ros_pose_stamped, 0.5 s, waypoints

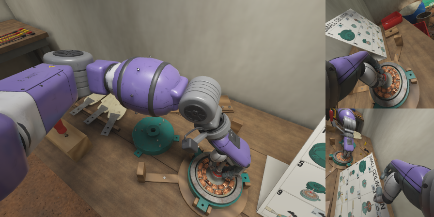R 462 -332 322, 0 0 -100, 61 79 0, 16, tips 17 25 106, 17 69 108, 6 44 74, -10 40 66. L 376 3 87, -7 5 -100, -25 97 7, 14, tips 14 -31 125, 24 -60 126, 6 -58 125, -10 -40 66. Base. Head 32 47. Camera 159 43 492, 58 36 -73, 53 -85 0
right_pose: {position: {x: 0.4616, y: -0.3318, z: 0.3218}, orientation: {x: 0.322, y: 0.947, z: 0.002, w: 0.002}}
right_gripper: {position: 0.0158}
right_thumb: {thumb_x: 0.0167, thumb_y: 0.0253, thumb_z: 0.1062}
right_index: {index_x: 0.0173, index_y: 0.0687, index_z: 0.1079}
right_middle: {middle_x: 0.0063, middle_y: 0.0435, middle_z: 0.0740}
right_ring: {ring_x: -0.0099, ring_y: 0.0405, ring_z: 0.0660}
left_pose: {position: {x: 0.3758, y: 0.0026, z: 0.0871}, orientation: {x: 0.127, y: -0.991, z: -0.031, w: 0.029}}
left_gripper: {position: 0.0137}
left_thumb: {thumb_x: 0.0143, thumb_y: -0.0307, thumb_z: 0.1250}
left_index: {index_x: 0.0236, index_y: -0.0602, index_z: 0.1257}
left_middle: {middle_x: 0.0060, middle_y: -0.0585, middle_z: 0.1246}
left_ring: {ring_x: -0.0098, ring_y: -0.0403, ring_z: 0.0663}
base: {forward: 0.0000, left: 0.0000, turn_left: 0.000}
head: {pan: 0.564, tilt: 0.819}

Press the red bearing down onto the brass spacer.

right_pose: {position: {x: 0.4628, y: -0.3318, z: 0.3216}, orientation: {x: 0.322, y: 0.947, z: 0.001, w: 0.001}}
right_gripper: {position: 0.0161}
right_thumb: {thumb_x: 0.0166, thumb_y: 0.0253, thumb_z: 0.1061}
right_index: {index_x: 0.0173, index_y: 0.0686, index_z: 0.1079}
right_middle: {middle_x: 0.0063, middle_y: 0.0431, middle_z: 0.0736}
right_ring: {ring_x: -0.0099, ring_y: 0.0405, ring_z: 0.0661}
left_pose: {position: {x: 0.3746, y: 0.0043, z: 0.0715}, orientation: {x: 0.127, y: -0.991, z: -0.025, w: 0.024}}
left_gripper: {position: 0.0000}
left_thumb: {thumb_x: 0.0157, thumb_y: -0.0427, thumb_z: 0.1223}
left_index: {index_x: 0.0229, index_y: -0.0568, index_z: 0.1249}
left_middle: {middle_x: 0.0070, middle_y: -0.0664, middle_z: 0.1295}
left_ring: {ring_x: -0.0098, ring_y: -0.0403, ring_z: 0.0665}
base: {forward: -0.0003, left: 0.0001, turn_left: 0.000}
